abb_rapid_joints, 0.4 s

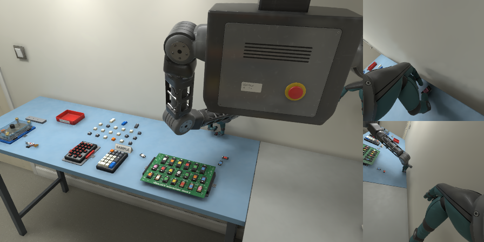R joints -5 127 -36 128 3 17 76, 353 -382 308, 1 -1 -100, 64 77 0, 96, tips 15 -12 123, 21 106 124, 4 106 125, -13 107 122. L joints 11 9 -41 79 -23 -84 95, 475 154 11, 0 0 -100, -60 -80 0, 12, tips 17 -28 107, 17 -66 108, 6 -43 74, -10 -40 66. Torso joints 577. Base. Camera -721 81 803, 83 19 -52, 23 -97 1
T_ROB_R: MoveAbsJ [-5.3,127.4,-36.3,128.1,2.9,17.2,76.3], vmax, fine, tool0;
T_ROB_R: g_MoveTo 96.0;
T_ROB_R: Set_thumb [14.9,-12.0,123.1];
T_ROB_R: Set_index [21.1,105.6,124.2];
T_ROB_R: Set_middle [4.0,106.3,125.3];
T_ROB_R: Set_ring [-12.5,106.7,121.6];
T_ROB_L: MoveAbsJ [10.8,9.4,-40.7,79.1,-22.9,-83.7,95.5], vmax, fine, tool0;
T_ROB_L: g_MoveTo 11.9;
T_ROB_L: Set_thumb [17.4,-27.8,107.0];
T_ROB_L: Set_index [17.4,-66.1,108.1];
T_ROB_L: Set_middle [6.4,-43.3,74.4];
T_ROB_L: Set_ring [-9.8,-40.4,66.2];
Set_torso [577.1];
Set_base [0.0,0.0,0.0];

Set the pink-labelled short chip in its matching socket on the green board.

T_ROB_R: MoveAbsJ [-5.3,127.4,-36.4,128.1,2.9,17.3,76.3], vmax, fine, tool0;
T_ROB_L: MoveAbsJ [11.3,8.5,-40.8,75.2,-23.4,-81.0,96.8], vmax, fine, tool0;
T_ROB_L: g_MoveTo 12.6;
T_ROB_L: Set_thumb [17.4,-27.2,106.3];
T_ROB_L: Set_index [17.3,-65.7,108.1];
T_ROB_L: Set_middle [6.2,-43.3,73.8];
T_ROB_L: Set_ring [-9.8,-40.4,65.8];
